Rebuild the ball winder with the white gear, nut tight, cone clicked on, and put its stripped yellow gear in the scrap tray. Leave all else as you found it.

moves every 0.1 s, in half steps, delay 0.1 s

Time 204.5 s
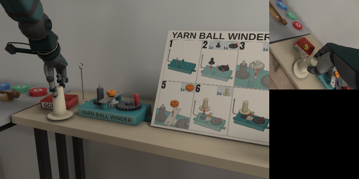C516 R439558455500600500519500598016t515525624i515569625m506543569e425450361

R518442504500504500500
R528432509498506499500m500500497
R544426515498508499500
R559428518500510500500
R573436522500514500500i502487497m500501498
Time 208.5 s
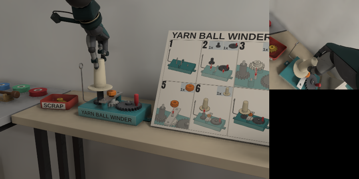C516 R471539465501600501537499593015t513526624i515568625m506544563e433452362

R503530499
R501528498497502501500
hold
hold
R501520498
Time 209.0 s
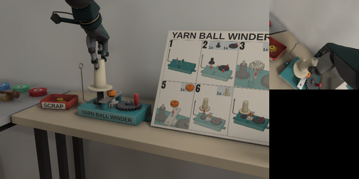C516 R471540465500600501538499593015t512526624i515568625m506544563e433452362

R503512499
R503506499
R503500499
R501496498
R501494498500500500500
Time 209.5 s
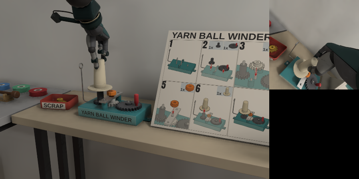C516 R471539465500600500537500593015t513526624i515568625m506544563e433452362

R503494499
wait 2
R503496499t502518495i503483495
Rt499500500i500499500
Rt500498500i500502500
Rt500496500i500504500
R503494499t501489500i500510500m500499503
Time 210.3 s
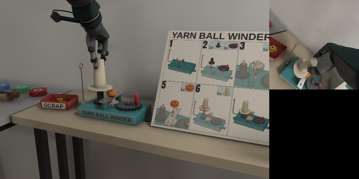C516 R471539465500600500537500593019t513523624i515570625m506544563e433452362

R500492500t501484500i500516500m500500506
R500482500t501488500i500511500m500499507
R500472500t501495500m500500506
R499458497m500500505
R496448492
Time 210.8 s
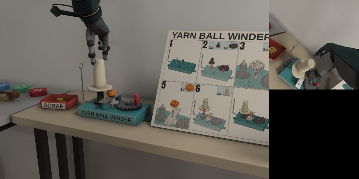C516 R471534465500600500538500593040t514509624i515585625m506543571e433451360

R482444471m500500502
R467454447500498500500
R458472431
R455490426500496500500
R459500434
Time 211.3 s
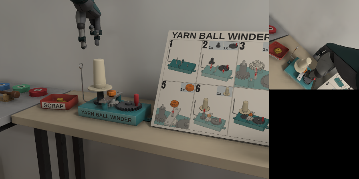C516 R464521453500600501536499593040t515509624i515585625m506543574e425443344

R465500446497498501500
R475502462497498501500
R484502473
R492502487
hold
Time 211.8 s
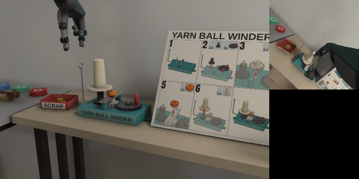C516 R457521441500600500535500594040t515509624i515585625m506543574e422441334

hold
hold
hold
hold
hold
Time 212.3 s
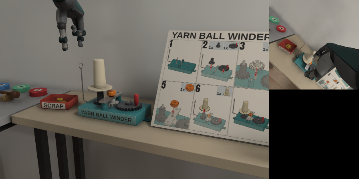C516 R457521441500600500534500594040t515509624i515585625m506543574e422441334

hold
hold
hold
hold
hold
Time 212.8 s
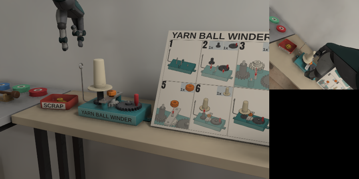C516 R457521441500600500534500594040t515509624i515585625m506543574e422441334

done
